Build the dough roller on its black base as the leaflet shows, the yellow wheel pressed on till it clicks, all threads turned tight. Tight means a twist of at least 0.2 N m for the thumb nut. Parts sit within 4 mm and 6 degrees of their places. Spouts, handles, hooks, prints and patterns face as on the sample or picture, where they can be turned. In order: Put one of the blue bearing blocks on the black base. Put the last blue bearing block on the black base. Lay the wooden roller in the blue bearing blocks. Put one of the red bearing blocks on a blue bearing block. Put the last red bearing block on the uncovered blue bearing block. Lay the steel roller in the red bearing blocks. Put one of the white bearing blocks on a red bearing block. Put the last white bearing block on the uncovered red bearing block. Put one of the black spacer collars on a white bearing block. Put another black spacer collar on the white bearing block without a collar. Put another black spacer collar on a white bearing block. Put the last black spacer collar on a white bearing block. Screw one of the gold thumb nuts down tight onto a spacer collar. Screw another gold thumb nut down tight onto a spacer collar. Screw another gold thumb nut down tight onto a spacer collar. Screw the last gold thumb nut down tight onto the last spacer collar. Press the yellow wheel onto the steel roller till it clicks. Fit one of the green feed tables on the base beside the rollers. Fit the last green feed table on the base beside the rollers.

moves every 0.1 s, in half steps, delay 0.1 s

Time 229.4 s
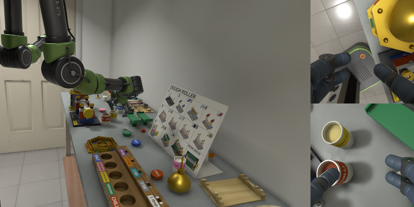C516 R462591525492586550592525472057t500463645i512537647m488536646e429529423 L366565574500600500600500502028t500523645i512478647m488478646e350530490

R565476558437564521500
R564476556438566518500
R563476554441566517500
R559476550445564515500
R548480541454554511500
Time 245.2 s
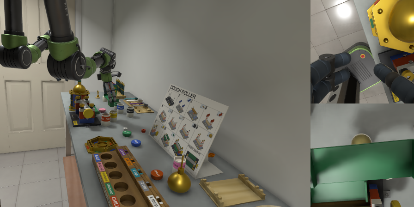C516 R439578544517598507546499411126t500427645i512572646m488573646e426527438 L366565574500600500600500502028t500523645i512478647m488478646e350530490

R353476474
R354484472
R357504468499498503500
R362526466497500504500
R379558469496502506500
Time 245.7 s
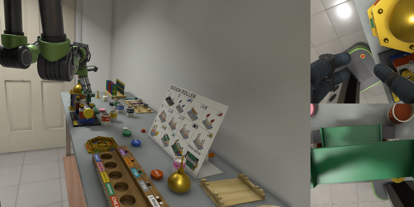C516 R408574539517598508547499412126t500427645i512572646m488573646e419528434 L366565574500600500600500502028t500523645i512478647m488478646e350530490

R403584473
R449592486499504507500
R492584497503506505500
R524564509
R535544512
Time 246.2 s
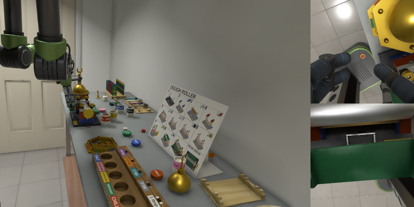C516 R391589536514599506545499411126t500427645i512572646m488573646e416528434 L366565574500600500600500502028t500523645i512478647m488478646e350530490

R527524511
hold
hold
hold
hold
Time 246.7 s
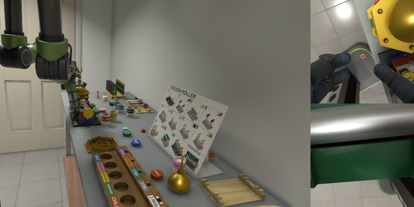C516 R396596538513599506544500410126t500427645i512572646m488573646e417528435 L366565574500600500600500502028t500523645i512478647m488478646e350530490

hold
R499500498501500502500
R499502498
R499508498
R499514498
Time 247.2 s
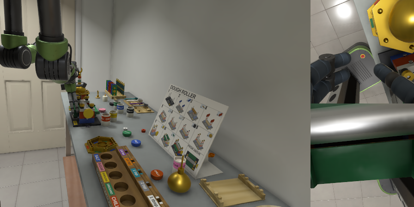C516 R395596538512599507544501410126t500427645i512572646m488573646e417528435 L366565574500600500600500502028t500523645i512478647m488478646e350530490

R499516498
R499514498
hold
hold
hold
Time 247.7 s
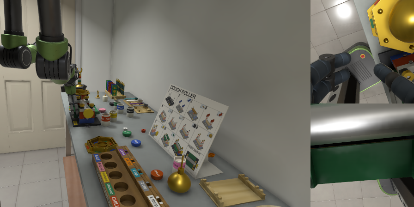C516 R395599538512599507544501410126t500427645i512572646m488573646e417527436 L366565574500600500600500502028t500523645i512478647m488478646e350530490

hold
Rt500512504i500491503m500491503
Rt500499500i500500501m500500501
Rt500498500i500501500m500501500
Rt500498500i500502500m500502500
Rt500497499i500503499m500503499
Rt500496498i500504498m500503498
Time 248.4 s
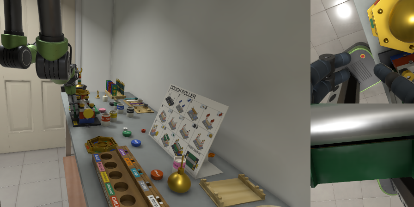C516 R395599538512599507544501410126t500424645i512575646m488576646e417527436 L366565574500600500600500502028t500523645i512478647m488478646e350530490

Rt500497498i500502498
Ri500501499m500501499
hold
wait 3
R496484495
R489462492
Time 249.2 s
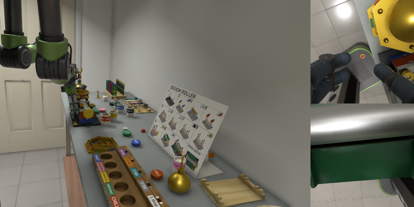C516 R395599538512599507544501410126t500421643i512578644m488578644e417527436 L366565574500600500600500502028t500523645i512478647m488478646e350530490

R495440476497504504500t500495497i500505497m500505497
R510428451494508507500
R537428427490512511500
R565436414489514510500
R589446407488514508500
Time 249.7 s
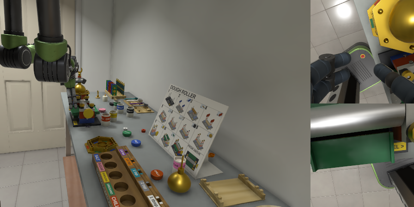C516 R396588532509600504541500409126t500416640i512583642m488583642e418529429 L366565574500600500600500502028t500523645i512478647m488478646e350530490

R600452408489514505500
R604460407487516502500
R604466407487516500500
R605476404481514498500
R605488404474514497500
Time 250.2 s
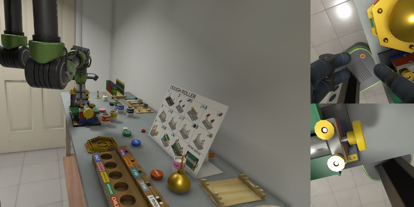C516 R416578512505600495530494405126t500416640i512583641m488583641e422530412 L366565574500600500600500502028t500523645i512478647m488478646e350530490

R605498404469512495500
R603506405466512494500
R590508415468510493500
R571508431473508495500
R547506454480506496500
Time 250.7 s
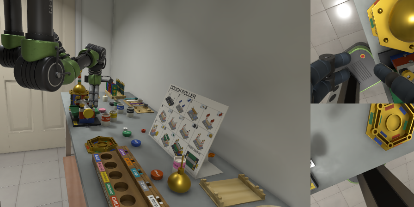C516 R438577492505597475521474406126t500416640i512583641m488583641e420530406 L366565574500600500600500502028t500523645i512478647m488478646e350530490

R526502475
hold
hold
R499500498
hold
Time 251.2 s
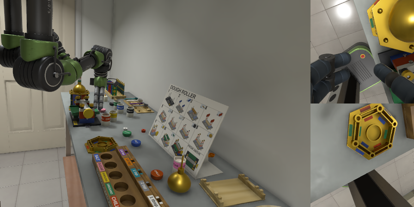C516 R444578486506594467518466408126t500416640i512583641m488583641e420530406 L366565574500600500600500502028t500523645i512478647m488478646e350530490

hold
hold
R499500498
hold
hold
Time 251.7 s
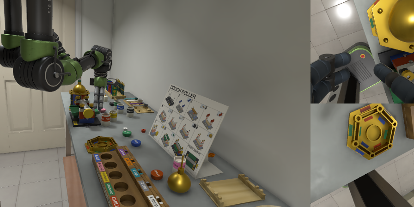C516 R444578486506594466518466408126t500416640i512583641m488583641e420530406 L366565574500600500600500502028t500523645i512478647m488478646e350530490

R499500498
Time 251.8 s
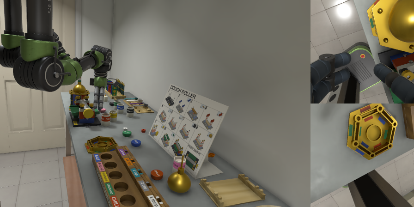C516 R444578486506594466518466408126t500416640i512583641m488583641e420530406 L366565574500600500600500502028t500523645i512478647m488478646e350530490

done
